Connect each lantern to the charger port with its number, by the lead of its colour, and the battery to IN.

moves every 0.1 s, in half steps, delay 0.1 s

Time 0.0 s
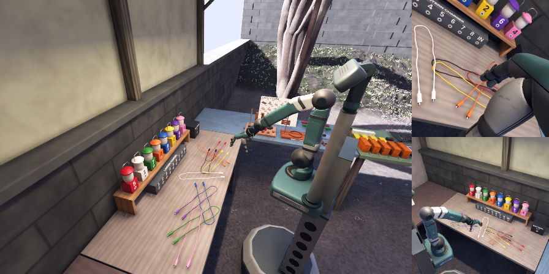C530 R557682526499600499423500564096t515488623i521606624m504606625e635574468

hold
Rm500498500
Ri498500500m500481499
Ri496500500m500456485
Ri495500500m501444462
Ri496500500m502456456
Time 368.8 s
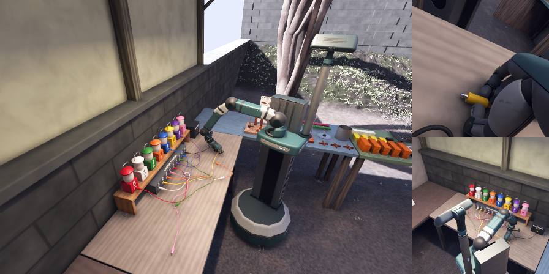C530 R530749606513598516579500439003t518533604i518560605m507543571e548628591

Rt499494504i499507503
Rt499494504i499506503m500500501
Rt499494503
Rt500500502i500498501
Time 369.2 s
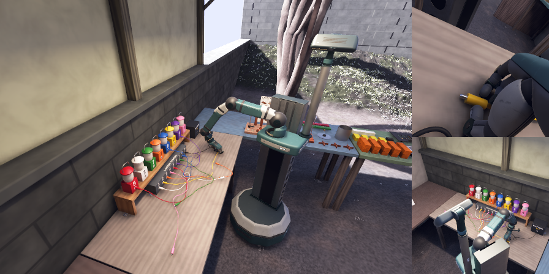C530 R530748606513598516579500439009t518530606i518565608m507543574e548627591

Rt500502501i500496500
Ri500495500
Rt500503500i501495500
Ri501495500
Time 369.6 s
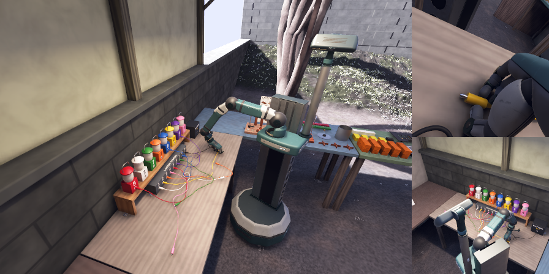C530 R530748606513598516579500439005t518532606i518561608m507543574e548627591

Rt500503500i501495500
Rt500501501i500500501
Rt500500499i500499500m500500499
Rm500500497
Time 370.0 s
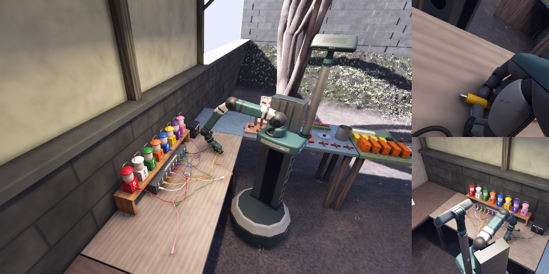C530 R530748606513598516579500439003t518533606i519558608m507543574e548628591

R500504500504504498500t500501500i500498500
R500504500505508496500i500498500m500500497
R498504499511514491500m500500497
R498506499515522486500
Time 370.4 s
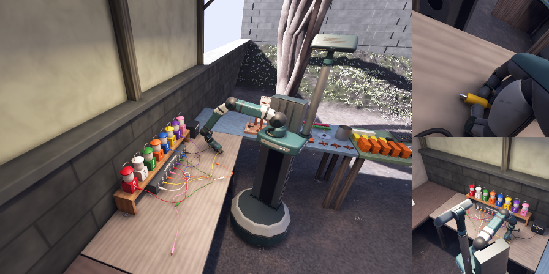C530 R530748606517597519575500434002t518534606i519558607m507543570e548629591

R498506499520528480500
R498506499523532475500
R498506499523532472500
R498508499521528471500
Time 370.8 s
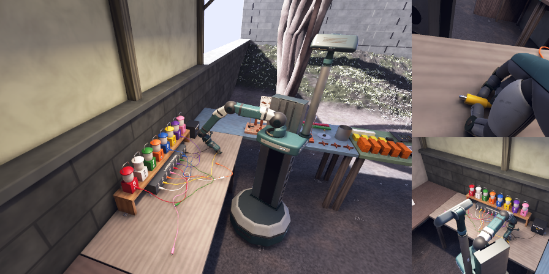C530 R530748606538588528559500419002t518534606i519558607m507543569e546638591

R500508500518522476500
R500506500514518478500
R500506500509512484500
R500506500506506492500
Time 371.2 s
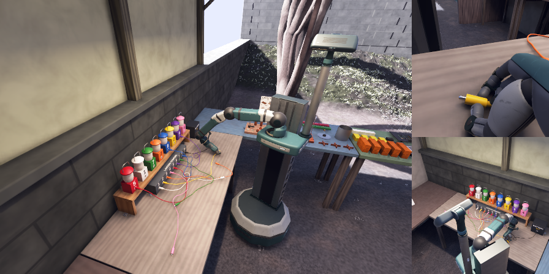C530 R531748606555578530548500412002t518534606i519558607m507543569e546649591

R500506500502504497500
hold
hold
R500502500
R500498500t500503499i500496499
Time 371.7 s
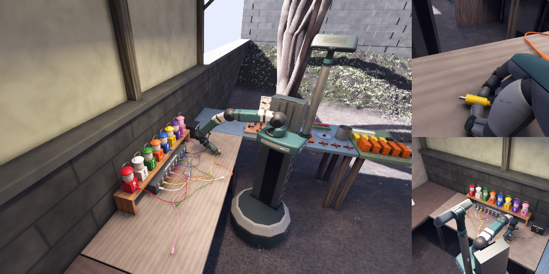C530 R531748606557577530547500412002t518534606i519558607m507543569e546650591

R500486500t500507496i501492496m500501498
R500472500t501511495i502489494m500500497
R500450500503502500500t500507497i501493496m500500497
R499434502508506499500t500504498i501495498m500500497
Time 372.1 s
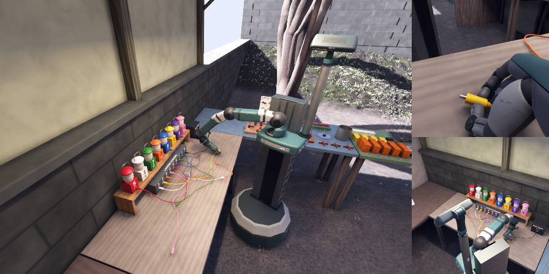C530 R531744607557577530547500412001t518534605i519557607m507544567e546643591

R492434504524520500500t500505498
R486444509543536502500t501506497i501494497m500501498
R482460511553546502500t501508496i502492496m500501498
R482474511553550502500t501509496i502491495
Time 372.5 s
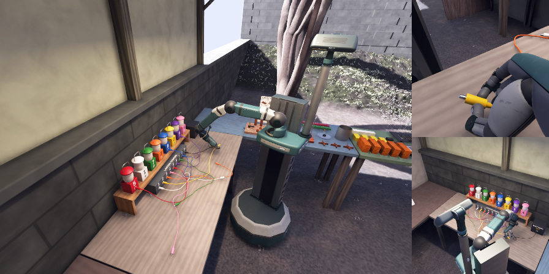C530 R529730608562570536530522407001t518534606i518557608m507544564e547630591

R483480513550554502500t501510496i502490495
R482480514549556504500t501509496i501491495
R483480513546558504500t501510495
R483478513545558506500t501511494i501490494
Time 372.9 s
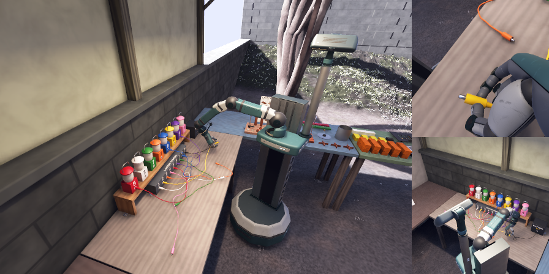C530 R525725610575557532493556417001t518535606i519557608m507545563e549624592

R483478513543560506500
R485478514540562507500
R485480514539564508500
R485478514536564509500
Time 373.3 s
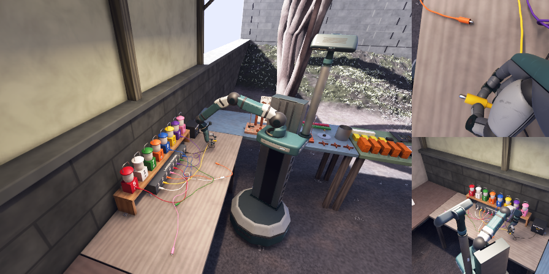C530 R522721612583553513459576450001t518535606i519557607m507545563e553616594

R486478512533566509500
R486478512530566510500
R486478512529568511500t501508496i502492496
R486476512526568512500t501505498i501495498
